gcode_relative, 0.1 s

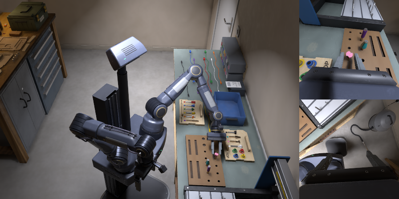R 312 -318 358, 0 0 -100, 0 -100 0, 110. L 486 213 73, 38 -69 -62, -88 -48 1, 32. Base. Camera 686 -892 1426, -39 64 -66, 85 52 0

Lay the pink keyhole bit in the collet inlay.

T2 G91 G1 X0.1 Y-0.3 Z-5.9
